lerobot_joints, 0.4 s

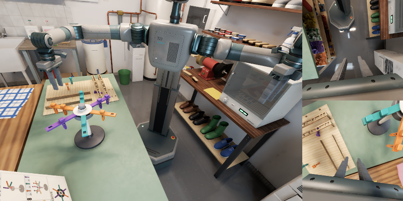R joints 76 71 -72 96 86 -94 98, 564 -522 1112, 1 0 -100, 96 28 1, 35. L joints 109 93 -81 119 -77 115 -106, 362 552 1272, -1 0 -100, -70 71 1, 44. Torso joints 864. Base. Camera 1033 218 1595, -76 -24 -60, -37 92 10
{"right_j1.pos": 75.8, "right_j2.pos": 70.5, "right_j3.pos": -72.3, "right_j4.pos": 96.1, "right_j5.pos": 85.5, "right_j6.pos": -94.0, "right_j7.pos": 98.3, "right_grip.pos": 27, "left_j1.pos": 108.9, "left_j2.pos": 92.9, "left_j3.pos": -81.4, "left_j4.pos": 118.9, "left_j5.pos": -76.9, "left_j6.pos": 114.7, "left_j7.pos": -106.5, "left_grip.pos": 34, "t1.pos": 863.7, "forward.pos": 0.0, "left.pos": 0.0, "turn_left.pos": 0.0}

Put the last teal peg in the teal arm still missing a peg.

{"right_j1.pos": 68.5, "right_j2.pos": 86.4, "right_j3.pos": -74.0, "right_j4.pos": 101.2, "right_j5.pos": 87.5, "right_j6.pos": -84.8, "right_j7.pos": 87.9, "right_grip.pos": 27, "left_j1.pos": 108.9, "left_j2.pos": 92.8, "left_j3.pos": -81.3, "left_j4.pos": 118.7, "left_j5.pos": -76.8, "left_j6.pos": 114.9, "left_j7.pos": -106.4, "left_grip.pos": 34, "t1.pos": 862.9, "forward.pos": 0.0, "left.pos": 0.0, "turn_left.pos": 0.0}
